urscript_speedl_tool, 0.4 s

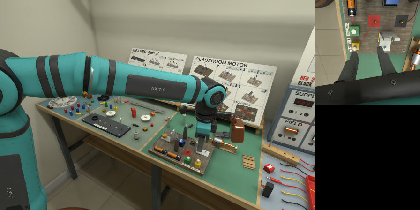R 171 457 504, 0 100 0, 30 0 95, 38. Camera 558, 0 49 87, 100 -1 0

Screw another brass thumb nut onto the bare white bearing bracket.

speedl(in_tool([-0.012, 0.203, -0.009, -0.01, 0.00, -1.43]), a=5)
rq_move(166)
